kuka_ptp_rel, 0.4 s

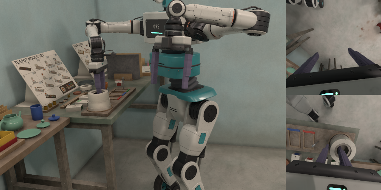R joints 94 31 -103 103 -88 79 -59, 437 -111 89, 0 1 -100, 76 65 0, 39. L joints 138 83 -123 116 -87 93 -134, 405 421 233, 20 6 -98, -26 97 0, 128. Torso joints 364. Base. Camera 1024 1227 496, -51 -81 -29, -84 55 -6

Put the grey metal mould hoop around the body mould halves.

R: PTP_REL {A1 3.51, A2 1.82, A3 1.92, A4 1.58, A5 3.47, A6 3.10, A7 0.11}
R: GRIP(78.8)
